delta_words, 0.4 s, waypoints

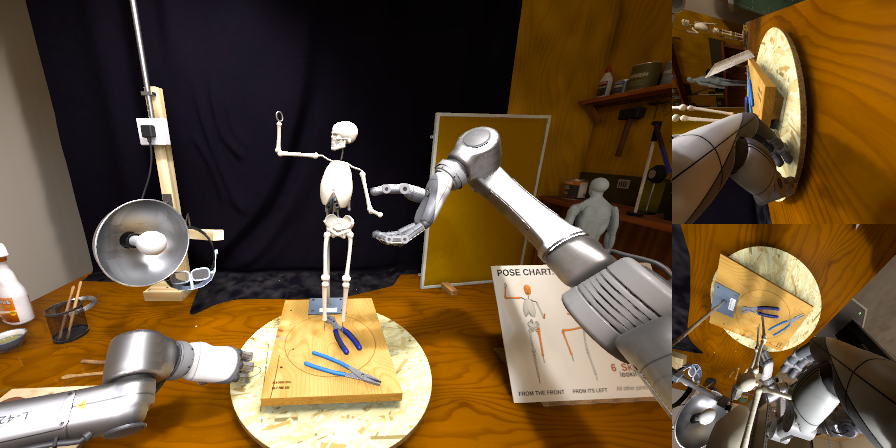R 88 125 550, -100 7 1, 6 96 -28, 72, tips 11 8 134, 25 96 136, 7 95 136, -11 97 131. L -245 495 517, -10 70 70, -99 -7 -7, 21, tips 15 -31 134, 24 -65 134, 6 -71 136, -11 -72 131. Base. Head 0 15. Camera 542, 0 26 97, 100 0 0

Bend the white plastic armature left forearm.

R down 1 away 1 tipaway 0 open 7t500497500i500503500m500504500r500503500 L down 9 tipnear 1 open 12t500500501i506476504m500500500r500500500 B500500500
